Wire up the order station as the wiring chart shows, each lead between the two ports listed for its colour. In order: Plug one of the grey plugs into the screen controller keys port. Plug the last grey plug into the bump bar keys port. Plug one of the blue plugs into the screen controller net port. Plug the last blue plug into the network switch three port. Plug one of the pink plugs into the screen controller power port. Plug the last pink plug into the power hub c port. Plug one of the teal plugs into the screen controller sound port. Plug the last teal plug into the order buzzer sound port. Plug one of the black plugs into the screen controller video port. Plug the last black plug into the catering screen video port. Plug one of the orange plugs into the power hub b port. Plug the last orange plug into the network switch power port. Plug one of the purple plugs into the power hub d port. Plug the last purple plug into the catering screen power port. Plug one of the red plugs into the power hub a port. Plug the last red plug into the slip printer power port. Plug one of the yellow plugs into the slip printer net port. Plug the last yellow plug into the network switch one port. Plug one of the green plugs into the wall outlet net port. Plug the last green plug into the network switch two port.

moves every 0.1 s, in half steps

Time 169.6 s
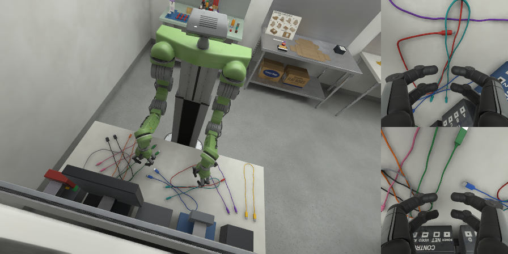C554 R467758364497599486597500476022t519481630i518519630m482519631r482481631e481720445 L552758341496599486538489408022t518519630i518481630m482481630r482519630e573730416

hold
hold
hold
hold
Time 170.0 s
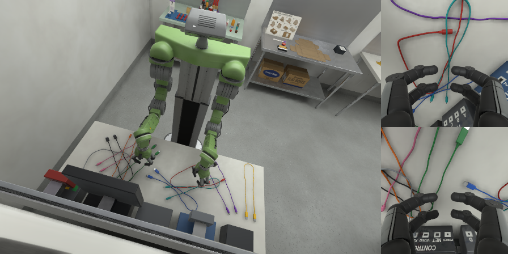C554 R467758364497599486597500476022t519481630i518519630m482519631r482481631e481720445 L552758341497599486538489408022t518519630i518481630m482481630r482519630e573730416

hold
hold
R502500498500510500500t500499500i500502500m500501500r500499500 L498498504500504500500t500502500i500499500m500499500r500501500
R509504493500524500500 L496500504500510498500
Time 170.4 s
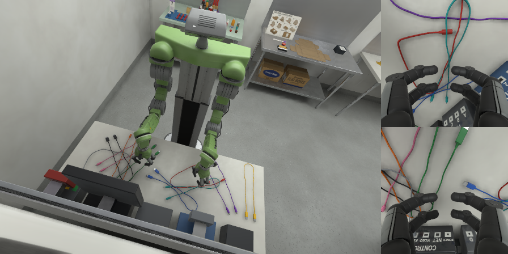C554 R467758364496599486597500474022t519481630i518519630m482519631r482481631e481720445 L552757341496599486537489408023t518519630i518481630m482481630r482519630e573730416

R518508484502544498500 L490500503500520498500e498490500
R523510476502564498500m500501500 L485500504500530496500e496488500
R525512471502576498500 L479500508500540496500e494488497
R528516469502580498500 L473502509501546494500e492492497
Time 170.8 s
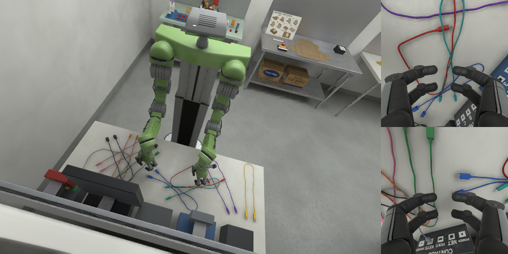C554 R471760359492599491577500437025t519480630i518521630m482520631r482480631e482720438 L549758342497599488517489402025t518521630i518480631m482480630r482520630e572728416

R530514469502584496500 L471500509501550494500e490490497
R528514469502584496500 L471502509501554494500e490490499
R528512469500584496500 L471502509499554494500e492488501
R527514471498584496500 L471502509499554494500e492490503
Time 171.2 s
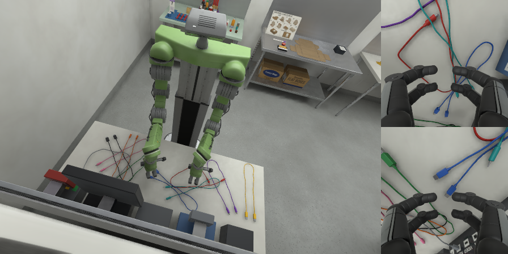C554 R477764352491600498527501404025t519480630i518521630m482520631r482480631e484721428 L543759343497599489478489403025t518521630i518480631m482480630r482520630e570726417

R525516473498582496500e503504476 L473500509497552494500e492494501
R523518474498578496500 L473500509497550494500
R518528480498556496500 L477500509498542496500
R511538489498530498500 L481502508498534498500
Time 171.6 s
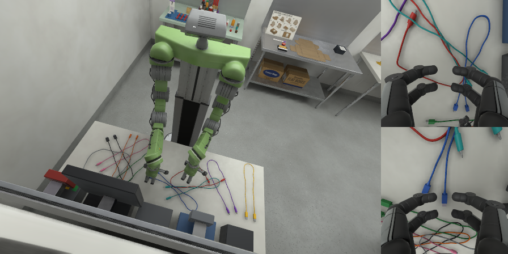C554 R482769346494600502474500403025t519480630i518521630m482520631r482480631e485722421 L537759345498599489445489417025t518521630i518480631m482480630r482520630e569725417

R504534496 L487500505498524498500
R502522500 L491498505498514500500
R500510502 L498498504498506500500
L500498502
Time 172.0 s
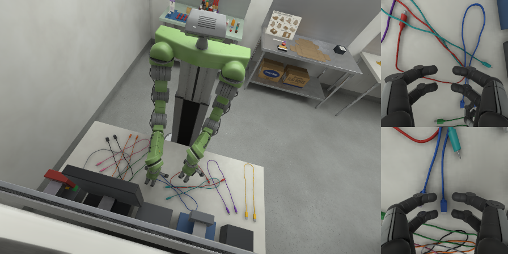C554 R482774346494600502470500405025t519480630i518521630m482520631r482480631e485724421 L535759345497599488435489425025t518521630i518480631m482480630r482520630e568725418

L500498502500500500500
hold
R500500502e500488500 Le500490500
R500506502e500490502
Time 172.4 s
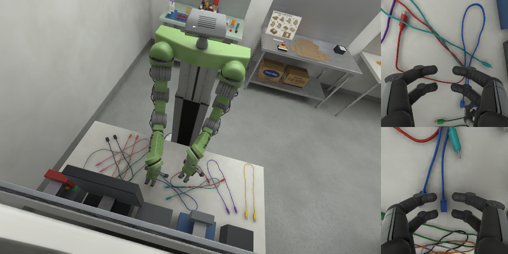C554 R482774346494600502470500405025t519480630i518521630m482520631r482480631e485724421 L535759345497599488435489425025t518521630i518480631m482480630r482520630e568724418

R500516502
R500528502
R500532500
R498524498
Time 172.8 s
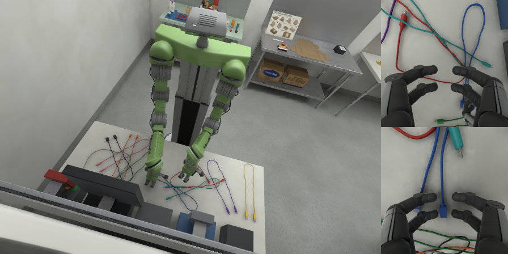C554 R482780345494600502470500405025t519480630i518521630m482520631r482480631e485724421 L535759345497599488435489425025t518521630i518480631m482480630r482520630e568724418

R498512496
R498504498
hold
hold
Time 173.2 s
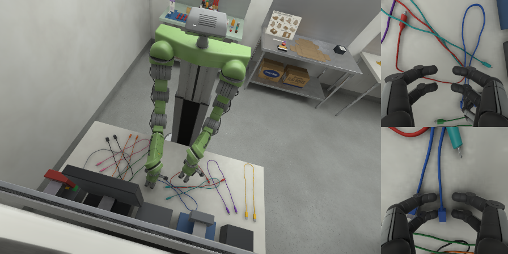C554 R482781345494600502470500405025t519480630i518521630m482520631r482480631e485724420 L535759345497599488435489425025t518521630i518480631m482480630r482520630e568724418

hold
hold
Rt500499501
hold
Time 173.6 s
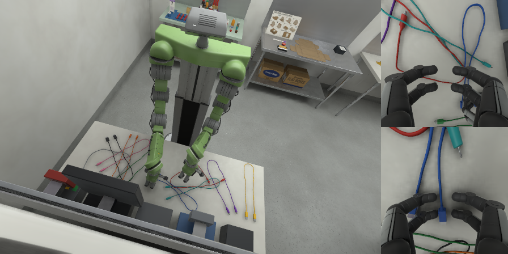C554 R482781345494600502470500405025t519480630i518521630m482520631r482480631e485725421 L535759345497599488435489425025t518521630i518480631m482480630r482520630e568724418

Rt500503501i500497501m500496500r500504500
Rt500505500i500495500m500495500r500505500
Ri500495500m500495500r500505500
Rt500504500i500495500m500495500r500505500
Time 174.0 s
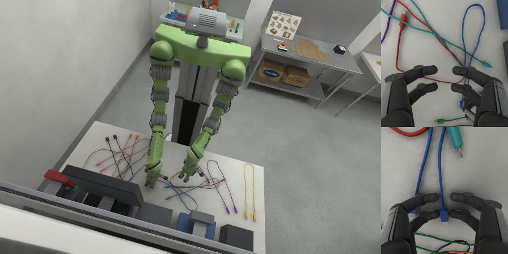C554 R482781345494600502470500405017t519484631i518517630m482516631r482484631e485725421 L535759345497599488435489425025t518521630i518480631m482480630r482520630e568724418

Ri500495500m500495500r500505500
Rt500503500i500495500m500495500r500505500
Rt500503500i500495500m500500499r500500499
Rt500504500i500495500r500500499
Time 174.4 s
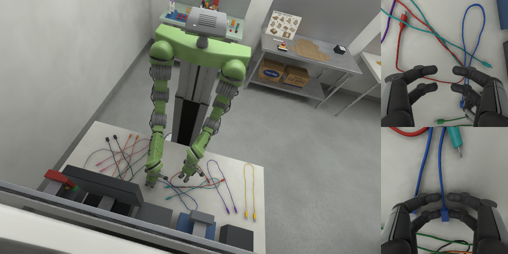C554 R482781345494600502470500405008t519487631i518511630m482514632r482486632e485725421 L535759345497599488435489425025t518521630i518480631m482480630r482520630e568724418

Rt500504500i500495500
Rt500504500i500495500
Rt500504500i500495500
Rt500504500i500495500
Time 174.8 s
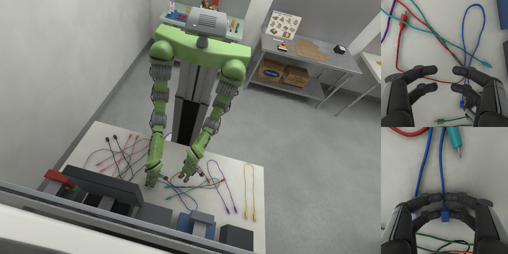C554 R482781345494600502470500405001t519491631i518507631m482515631r482485631e485725421 L535759345497599488435489425025t518521630i518480631m482480630r482520630e568724418

Rt500504499i500494499
Rt500505496i500491494m500492496r500509495
Rt500514488i500478482m500478486r500522485
Rt500522481i500469469m500469475r500532474
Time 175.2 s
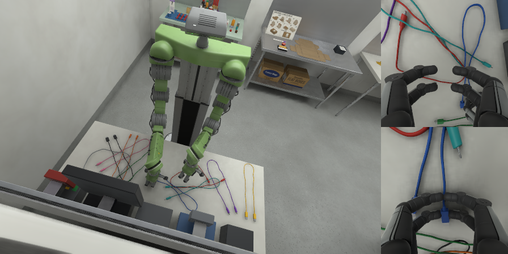C554 R482781345494600502470500405000t519492630i518506631m482513630r482487630e485725421 L535759345497599488435489425025t518521630i518480631m482480630r482520630e568724418

R500498502t500522480i500467467m500468472r500533471
R500488502t500520483i500470471r500533472
R498476504i500470472m500467473
R485458510498498500500
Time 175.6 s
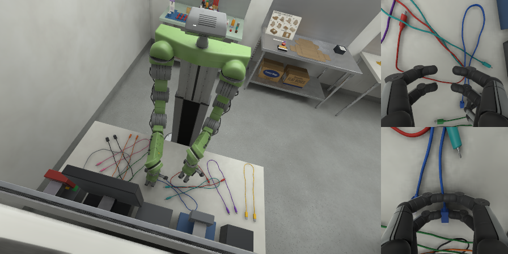C554 R482779345494600502470500405000t519495628i518503628m482513629r482487630e485724421 L535759345497599488435489425025t518521630i518480631m482480630r482520630e568724418

R468448521496498500500 L498500502
R437454539494500499500 L483502506502500500500
R411464555492502497500 L463504510504500500500
R398468563490500497500 L430508516506500501500
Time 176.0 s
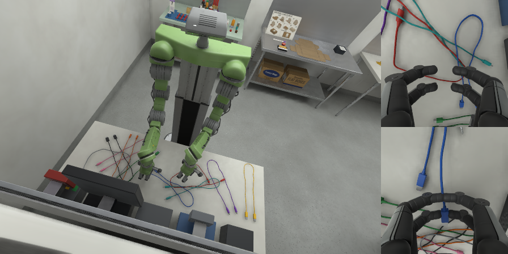C554 R470770352495600497470495405000t519495628i518503628m482513630r482487630e481725429 L531760346497599490435490425025t518521630i518480631m482480630r482520630e567723417

R396468563490500499500m500467472 L403514519510500501500
R401472559492500499500 L387518524512500501500
R412474553494500499500 L382518525512500503500
R435480539496500500500t499520483 L381518525512500503500
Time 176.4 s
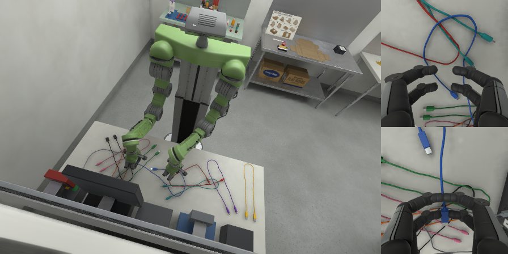C554 R449764363497599490471489405000t519495628i518503628m482513630r482487630e475726439 L509764350497600498435496424025t518521630i518480631m482480630r482520630e556721411

R459486526496500500500 L389522524512500503500
R480494514 L420534517508500503500
L456544511
L485538504
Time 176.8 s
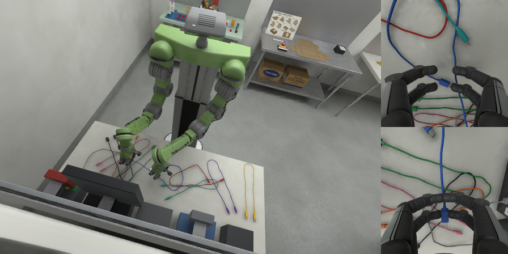C554 R443762367498599488471487405000t518494629i518504629m482513630r482487630e474726441 L491771354497600504435501424025t518521630i518480631m482480630r482520630e546720407

L500524502
L504510500500500502500
L502502502
hold
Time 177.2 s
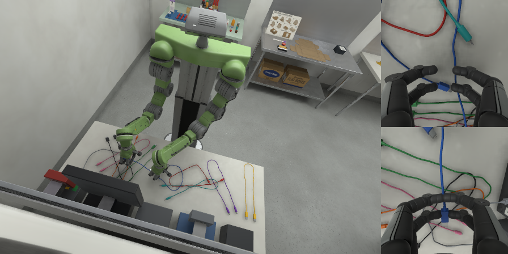C554 R444762367497599488471488405000t518494629i518504629m482513630r482487630e474726441 L491774354496600504435500424025t518521630i518480631m482480630r482520630e546721407

hold
hold
hold
R504496502 L506498501
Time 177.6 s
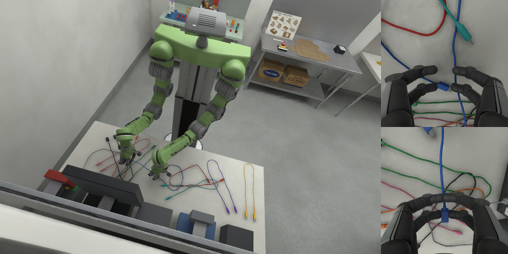C554 R443762367497599488471488405000t518494629i518504629m482513630r482487630e474726441 L490774354496600504435500424025t518521630i518480631m482480630r482520630e546721407

hold
R504498500
hold
hold
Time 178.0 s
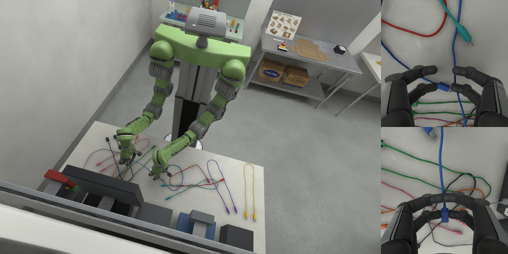C554 R444762367497599488471488405000t518494629i518504629m482513630r482487630e474726441 L491774354496600504435500424025t518521630i518480631m482480630r482520630e546722407

hold
hold
hold
hold
R502498502
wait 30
L501498506500490500500
L499498510500474500500
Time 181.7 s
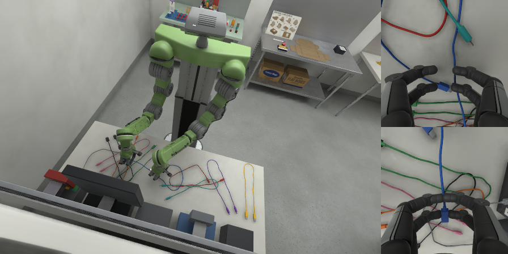C554 R444762367497599488471488405000t518494629i518504629m482513630r482487630e474726441 L491774354496600504437500422025t518521630i518480631m482480630r482520630e547722407

L496498518500450500500
L495498526500432500500
L495500530500420500500
L493500529500414502500
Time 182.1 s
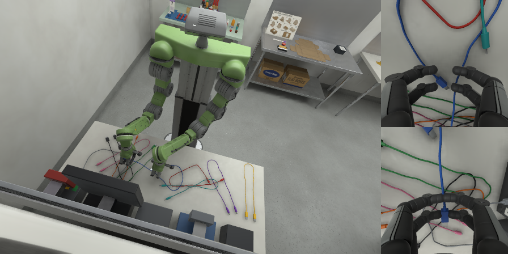C554 R444762367497599488471488405000t518494629i518504629m482513630r482487630e474726441 L489774359494600501478500403025t518521630i518480631m482480630r482520630e548725411

L493500529500414502500
L493498525500422500500
L494498519500440500500
L496498514500462500500
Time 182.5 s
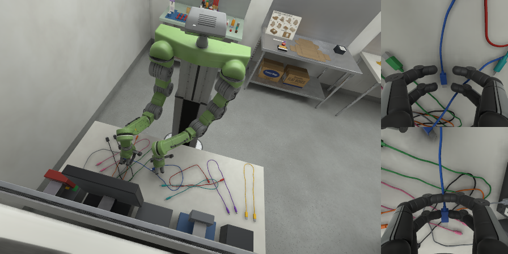C554 R444762367497599488471488405000t518494629i518504629m482513630r482487630e474726441 L487774363494600497532499405025t518521630i518480631m482480630r482520630e548728415

L501500508502482500500
hold
hold
hold
